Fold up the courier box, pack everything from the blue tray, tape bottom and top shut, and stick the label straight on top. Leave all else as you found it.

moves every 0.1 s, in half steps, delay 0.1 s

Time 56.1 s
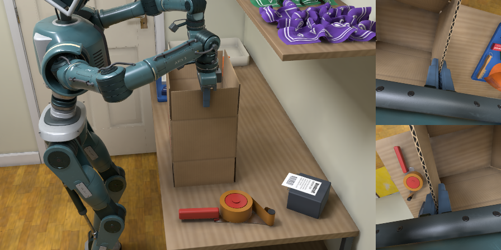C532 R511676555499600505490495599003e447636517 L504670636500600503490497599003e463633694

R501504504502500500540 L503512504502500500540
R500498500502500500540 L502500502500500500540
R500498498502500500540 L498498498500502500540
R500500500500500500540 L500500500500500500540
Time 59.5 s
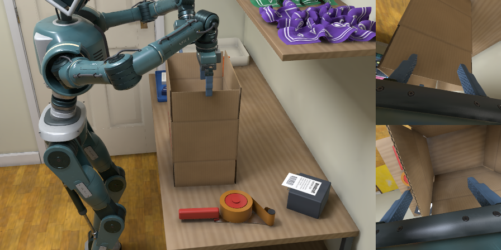C532 R512665567500600500489500599109e452630524 L502667646513577438598500522080e452655734

hold
hold
R496502499500504500500 L504514485500502500500
R487502496500508500500 L509532466500506500500
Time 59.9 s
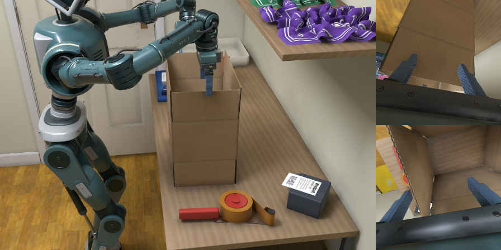C532 R512664567500600500490500599109e452630524 L502668646512576437598500519080e452656734

R486502502 L508532458500506500500
R492502515 L505518467
R497500531 L502506473
R498500537 L502500475500500500500e511488482
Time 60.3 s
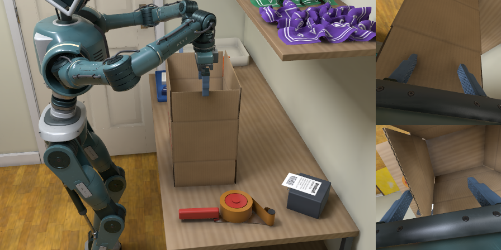C532 R510665569500600500493500600109e452630524 L504673638510577436599500515080e455658729

R498500527e506490511 L503498479
L500498488
hold
hold
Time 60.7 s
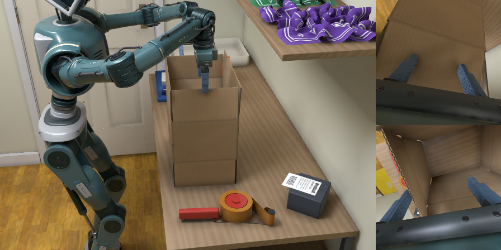C532 R509665573500600500493500600110e453629525 L504673635510577437599500515080e456656727

R498504527 L501506480
R496512551 L504512459
R496522563500500500500 L504522447
R496528561 L502530449
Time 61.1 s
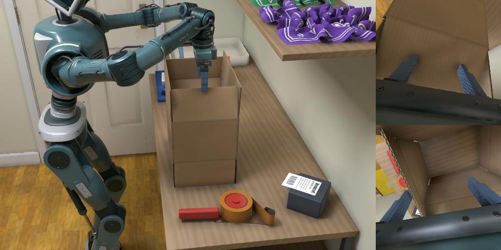C532 R509666578500600500493500600110e455629527 L504674632510577437599500515080e458656724

R497536555 L501538455
R498542549 L502542463
R498546539 L502546473
R499550533e512510512 L501550480
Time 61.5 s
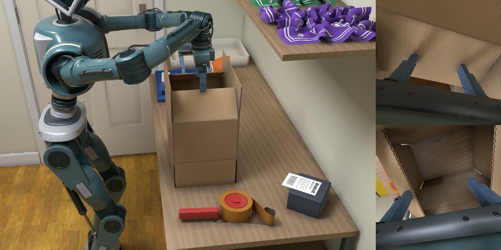C532 R508673589500600500493501600110e459630532 L505680623510577437599500515080e460659718

R500550524 L500546486
R499548520 L499538492
R499542518503500493500 L499526494
R499534520502502486500
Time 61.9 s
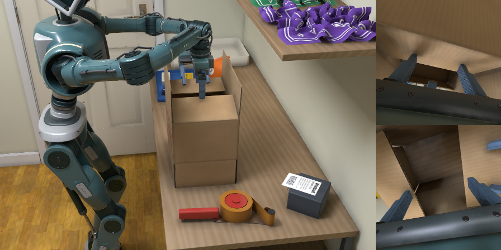C532 R508683594500600499493501600110e461633534 L505688621511576437599499516080e460663717

R500528514503502481500
R501526508503500481500 L499500506
R500518502 L499466520501492504500
R500508500 L503424534500482502500e493454530
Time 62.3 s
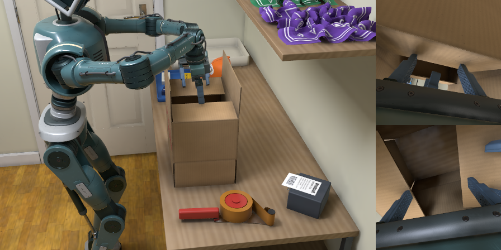C532 R507689597512599501493500600109e461635532 L505689620511576436599499515080e460664717

L518400538498474500500e496440523
L531394531496472499500e496442513
L542396524494472499500e498444502
R502502500500500500500 L550400520493472497500
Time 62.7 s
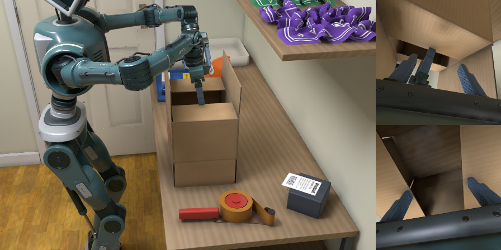C532 R507689597514599501493500600109e460635532 L508670627521575437595500531080e459654721

L565420512493472497500
L582448505496472499500
L601474498496474499500
L612490490498476498500
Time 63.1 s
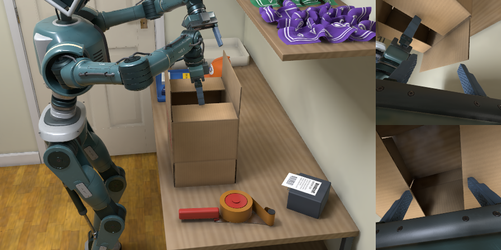C532 R508689597514599501493500600109e460635532 L523652630536572440586500551080e461643714

L615502482500480498500
L607512473500484498500
L583536464
L553556461
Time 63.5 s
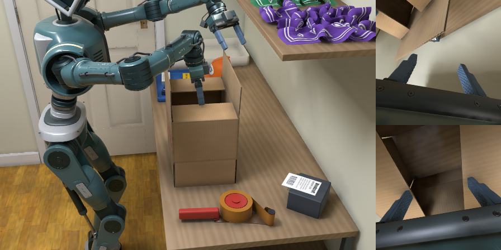C532 R508689597514599501493500600109e460635532 L546653626544571445578500562080e465642694

L509558468e505520483
L473546480
R500504500500500498500 L452528489500504500500
R500502500499500496500 L444514493500510500500
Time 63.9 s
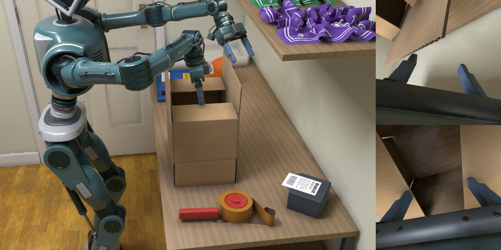C532 R508689597514599501493500600109e460635532 L547662620544571445578500563080e465645693

R500502500501500494500 L444514491500514500500
R502502500501500494500 L444516493500518500500
R502502498501500494500 L444522493500520500500
R502502498499500494500 L448530490502520500500
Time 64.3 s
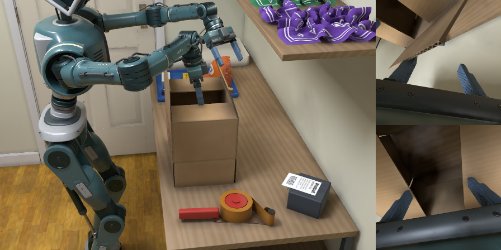C532 R507689597518598502493500600109e459635530 L535665618539570440584500555080e464650704

R502502498499500492500 L450540490502520500500
R504502497501500494500 L458544492502520502500
L473532496502514502500
R504502497500500498500
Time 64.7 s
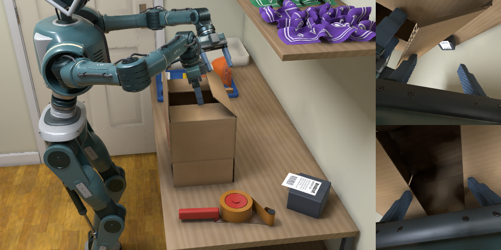C532 R507689597522598502493499600109e459635529 L526671616531570436589501545080e464655708

hold
hold
R491474497499498506500 L493510507502500502524
R479444497498494512500 L488514512500498502500
